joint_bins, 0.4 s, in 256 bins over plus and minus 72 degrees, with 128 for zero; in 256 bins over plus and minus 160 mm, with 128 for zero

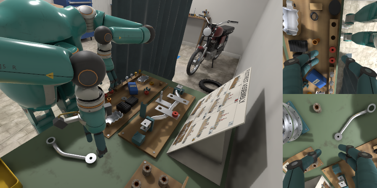R joints 106 57 -91 89 104 -78 -102, 521 -173 969, 0 1 -100, -90 44 0, 43, tips 0 -31 146, 12 29 146, -12 29 147. L joints 78 53 -61 140 85 -97 100, 279 115 933, 1 0 -100, -100 3 -1, 58, tips 0 39 146, 12 -37 146, -12 -37 147. Torso joints 470. Base. Camera 748 -351 1346, -40 71 -57, 83 54 9

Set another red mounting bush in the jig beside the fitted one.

128 128 128 128 128 128 128 87 128 128 128 128 128 128 128 128 128 126 127 126 130 125 129 132 118 128 128 128 128 128 128 128 128 128 128 128 128 128
